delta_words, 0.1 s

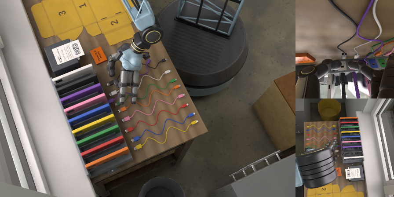R -136 1279 541, -54 75 -38, 45 -13 -88, 16, tips 0 -21 158, 30 125 157, 0 19 160, -30 123 158. Camera 2052, 0 94 34, 100 0 0

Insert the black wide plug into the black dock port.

R down 2 tipaway 0 open 1t500500500i500500500m500500500r500502498
